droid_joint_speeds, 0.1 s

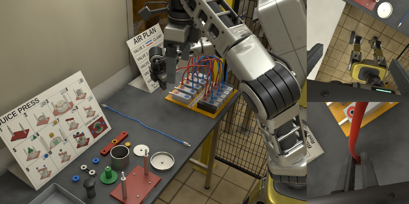R joints 93 30 -108 54 -93 89 -32, 575 -334 128, -6 -32 -95, -83 54 -13, 12. L joints 162 22 -128 68 149 -115 36, 361 182 563, 0 0 -100, 0 -100 0, 110. Torso joints 467. Base. Camera 183 828 952, 28 -75 -60, -93 -36 0

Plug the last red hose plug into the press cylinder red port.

[0.02, -0.03, -0.38, 0.16, -0.32, 0.33, -0.60, 1.00, 0.00, 0.00, 0.00, 0.00, 0.00, 0.00, 0.00, 0.00, 0.000, 0.000, 0.000, 0.00]
